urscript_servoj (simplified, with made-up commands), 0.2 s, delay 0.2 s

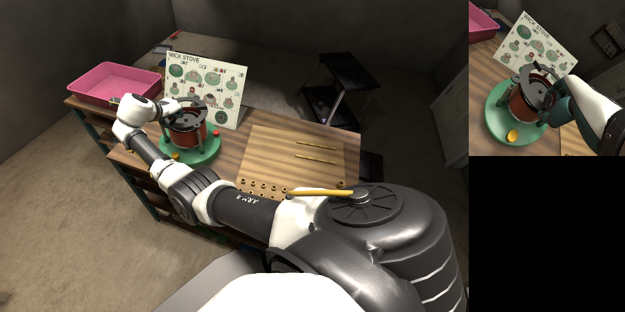R joints 47 -10 46 -53 -75 73, 657 -241 228, 10 -17 -98, 48 -85 20, 21, tips 15 24 124, 15 75 125, 6 45 63, -10 43 56, -22 42 51. Torso joints 459. Base. Head -39 52. Camera 53 -50 775, 48 -39 -79, -62 -78 0
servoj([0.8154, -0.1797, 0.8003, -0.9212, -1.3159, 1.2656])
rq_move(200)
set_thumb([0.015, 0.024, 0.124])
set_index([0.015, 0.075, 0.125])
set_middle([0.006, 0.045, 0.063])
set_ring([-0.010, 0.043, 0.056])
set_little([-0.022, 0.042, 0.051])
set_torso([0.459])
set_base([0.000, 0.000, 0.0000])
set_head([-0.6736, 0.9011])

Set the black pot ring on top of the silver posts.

servoj([0.7883, -0.1808, 0.7946, -0.9514, -1.2824, 1.2767])
rq_move(241)
set_thumb([0.019, 0.061, 0.109])
set_index([0.021, 0.036, 0.111])
set_ring([-0.011, 0.043, 0.056])
set_little([-0.021, 0.041, 0.051])
set_base([0.000, 0.000, 0.0002])
set_head([-0.6726, 0.9012])
